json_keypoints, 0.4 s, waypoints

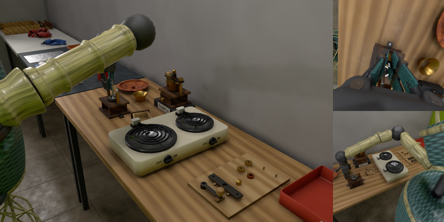R 688 265 123, 1 5 -100, 99 -10 0, 11. Base. Camera 22 -1004 667, 57 69 -44, 77 -64 -1
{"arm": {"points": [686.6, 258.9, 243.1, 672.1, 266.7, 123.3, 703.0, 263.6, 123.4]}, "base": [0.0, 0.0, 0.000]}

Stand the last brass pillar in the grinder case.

{"arm": {"points": [685.9, 258.8, 234.9, 676.7, 266.1, 115.1, 696.8, 264.1, 115.1]}, "base": [0.1, 0.0, 0.000]}
